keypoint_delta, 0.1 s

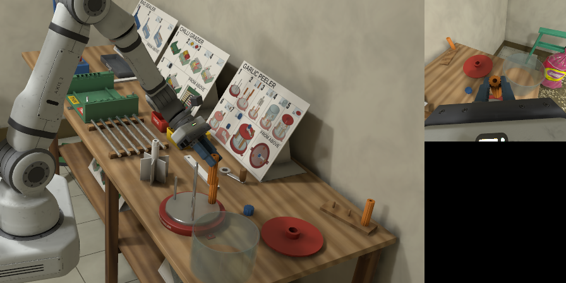R 71 713 1243, 70 57 -44, -50 -5 -86, 22. Camera 933, 4 47 88, 100 -9 0

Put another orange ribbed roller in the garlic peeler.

R452507483491499483511502519
